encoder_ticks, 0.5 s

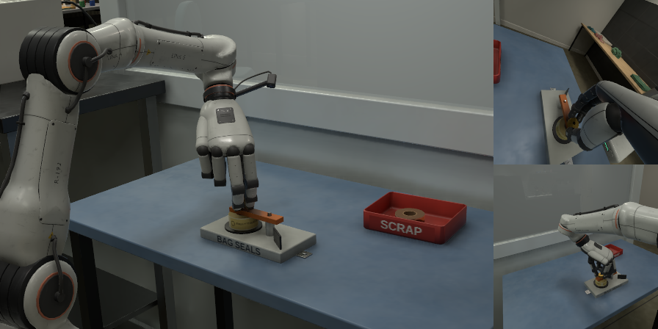R joints -13 14 90 -72 131 93, 520 -5 84, 2 -1 -100, -61 -79 0, 19, tips 22 45 176, 34 86 177, 9 86 178, -14 60 80, -31 59 73. Torso joints 285. Base. Camera -378 -959 569, 66 69 -30, 71 -70 -5
1905,2209,3073,1234,3536,3109,19,22,45,176,34,86,177,9,86,178,-14,60,80,-31,59,73,285,0,0,2048

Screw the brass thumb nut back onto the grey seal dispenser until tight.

1998,2309,2934,1227,3818,3237,7,22,44,176,34,87,177,9,87,178,-14,61,79,-30,59,73,285,0,0,2048
